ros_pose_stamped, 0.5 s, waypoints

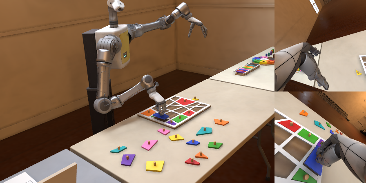R 416 -260 62, 0 0 -100, 80 -60 0, 6, tips 17 39 134, 26 60 136, 6 61 135, -11 44 66. L 625 265 476, 0 0 -100, -100 0 0, 104, tips 9 10 133, 25 -112 135, 7 -113 135, -11 -113 131. Base. Camera 740 -1994 892, -25 90 -35, 97 24 -7
right_pose: {position: {x: 0.4162, y: -0.2599, z: 0.0618}, orientation: {x: -0.896, y: -0.445, z: -0.002, w: 0.002}}
right_gripper: {position: 0.0057}
right_thumb: {thumb_x: 0.0166, thumb_y: 0.0387, thumb_z: 0.1344}
right_index: {index_x: 0.0256, index_y: 0.0601, index_z: 0.1355}
right_middle: {middle_x: 0.0063, middle_y: 0.0609, middle_z: 0.1351}
right_ring: {ring_x: -0.0108, ring_y: 0.0442, ring_z: 0.0662}
left_pose: {position: {x: 0.6249, y: 0.2655, z: 0.4758}, orientation: {x: 0.707, y: -0.707, z: -0.001, w: 0.001}}
left_gripper: {position: 0.1037}
left_thumb: {thumb_x: 0.0088, thumb_y: 0.0099, thumb_z: 0.1331}
left_index: {index_x: 0.0249, index_y: -0.1125, index_z: 0.1348}
left_middle: {middle_x: 0.0065, middle_y: -0.1126, middle_z: 0.1353}
left_ring: {ring_x: -0.0114, ring_y: -0.1132, ring_z: 0.1313}
base: {forward: 0.0000, left: 0.0000, turn_left: 0.000}

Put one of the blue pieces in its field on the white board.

right_pose: {position: {x: 0.4167, y: -0.2600, z: 0.0574}, orientation: {x: -0.903, y: -0.429, z: 0.001, w: -0.001}}
right_gripper: {position: 0.0000}
right_thumb: {thumb_x: 0.0164, thumb_y: 0.0420, thumb_z: 0.1337}
right_index: {index_x: 0.0251, index_y: 0.0579, index_z: 0.1347}
right_middle: {middle_x: 0.0067, middle_y: 0.0603, middle_z: 0.1350}
right_ring: {ring_x: -0.0108, ring_y: 0.0448, ring_z: 0.0665}
left_pose: {position: {x: 0.6248, y: 0.2650, z: 0.4764}, orientation: {x: 0.707, y: -0.707, z: 0.000, w: 0.001}}
base: {forward: 0.0000, left: 0.0002, turn_left: 0.001}
